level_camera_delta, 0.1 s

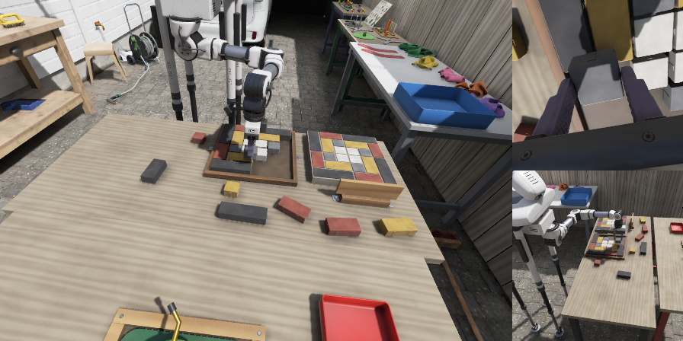R 13 505 667, -2 100 0, 7 0 100, 49. Base. Camera 1405, 4 68 74, 100 -6 0

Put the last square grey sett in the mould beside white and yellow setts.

R533511512500502500490 B500500500
